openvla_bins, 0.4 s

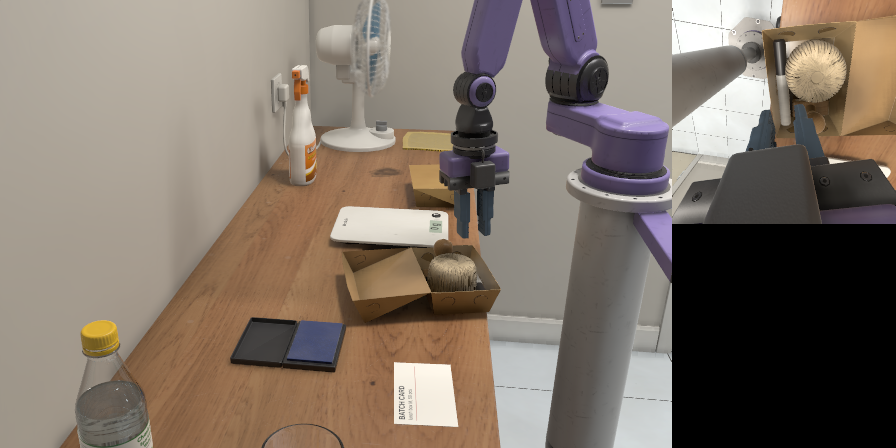R 217 5 1077, 6 93 35, -98 13 -15, 25. Camera 538, 0 -92 -39

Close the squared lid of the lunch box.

101 130 107 101 80 67 67
